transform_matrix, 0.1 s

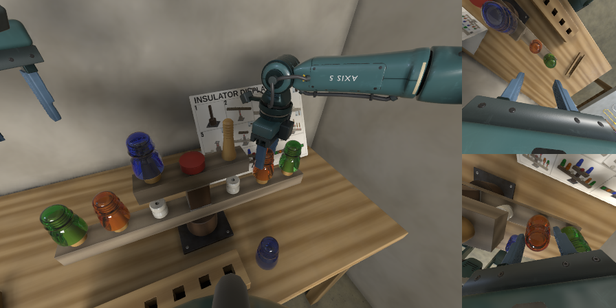R 506 -90 195, 0 3 -100, 83 -56 -2, 57. L 368 300 382, 0 0 -100, -80 60 0, 59. Base. Head 0 40. Camera 114 0 534, 76 0 -64, 0 -100 0
right matrix: 0.563 0.827 -0.002 0.506 0.826 -0.562 0.031 -0.090 0.025 -0.019 -1.000 0.195; gripper: 0.057
left matrix: -0.602 -0.799 -0.001 0.368 -0.799 0.602 -0.002 0.300 0.002 0.000 -1.000 0.382; gripper: 0.059
base: 0.000 0.000 0.000
head: 0.000 0.700

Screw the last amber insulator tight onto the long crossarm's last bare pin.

right matrix: 0.598 0.801 0.000 0.506 0.801 -0.598 0.031 -0.090 0.025 -0.019 -1.000 0.195; gripper: 0.040
head: 0.003 0.702
